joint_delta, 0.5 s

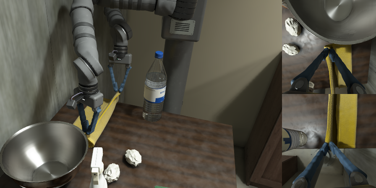R joints 75 -19 -102 88 92 -77 46, 271 306 833, -2 31 -95, 100 -4 -4, 3. L joints 95 2 118 108 79 68 111, 341 586 823, 2 7 -100, 87 -49 -1, 2. Camera 135 1292 1464, 3 -84 -55, -99 -8 7

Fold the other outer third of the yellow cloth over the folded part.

R478570491554367556604503 L453436488449526487720498
